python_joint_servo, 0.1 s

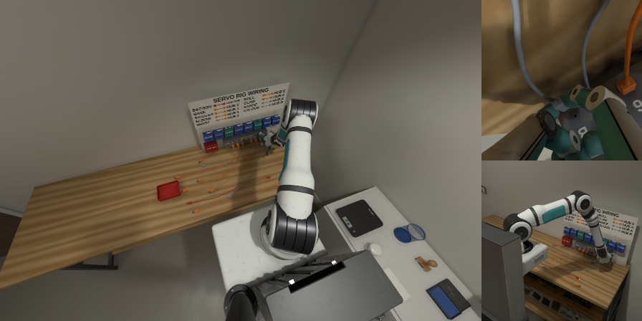R joints 30 68 87 -60 -22 35, 705 -273 41, 66 0 -75, 75 0 66, 38, tips 0 28 100, 13 -3 146, 16 22 108, -15 20 107, -11 -2 145. Torso joints 875. Camera 11 161 950, 53 -18 -83, -33 -95 0
arm.servo_j([0.519, 1.181, 1.515, -1.045, -0.389, 0.604])
arm.gripper.move(0.038)
arm.move_thumb(0.000, 0.028, 0.100)
arm.move_index(0.013, -0.003, 0.146)
arm.move_middle(0.016, 0.022, 0.108)
arm.move_ring(-0.015, 0.020, 0.107)
arm.move_little(-0.011, -0.002, 0.145)
torso.move(0.875)

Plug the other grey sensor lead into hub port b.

arm.servo_j([0.524, 1.176, 1.510, -1.096, -0.391, 0.641])
arm.move_index(0.003, -0.002, 0.141)
arm.move_ring(-0.015, 0.021, 0.107)
arm.move_little(-0.003, -0.001, 0.140)
